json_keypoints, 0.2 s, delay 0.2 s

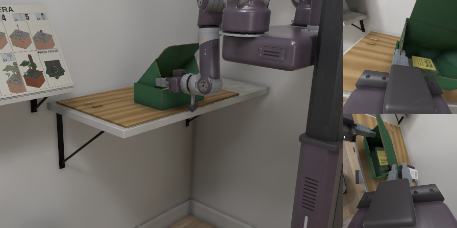R 440 -115 252, 61 60 -52, 71 -13 69, 15. L 453 100 108, 99 1 -12, 1 -100 2, 2. Base. Camera -562 1142 434, 65 -70 -29, -73 -68 3
{"right": {"points": [367.5, -187.2, 314.5, 427.5, -112.6, 240.0, 452.9, -117.1, 264.5]}, "left": {"points": [333.9, 98.8, 123.3, 453.2, 89.1, 108.5, 452.9, 111.3, 108.2]}, "base": [0.0, 0.0, 0.000]}

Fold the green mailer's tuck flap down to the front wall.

{"right": {"points": [372.9, -82.0, 326.1, 421.2, -5.7, 242.5, 459.5, -7.0, 281.2]}, "left": {"points": [334.3, 99.0, 122.8, 453.5, 89.2, 108.3, 453.2, 112.2, 108.0]}, "base": [0.1, 0.0, 0.000]}
